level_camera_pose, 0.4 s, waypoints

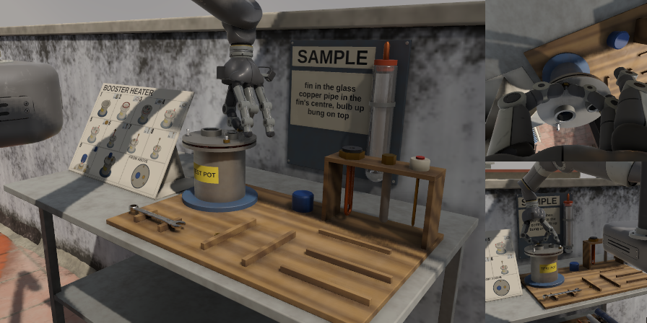R -5 204 1095, -1 99 -16, 48 -14 -87, 6, tips 0 -17 158, 30 95 176, 0 13 162, -30 94 176. Base. Camera 385, 0 26 97, 100 0 0
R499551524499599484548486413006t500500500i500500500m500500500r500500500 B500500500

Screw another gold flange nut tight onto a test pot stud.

R499552524500600491581495441011t500497500m500503500
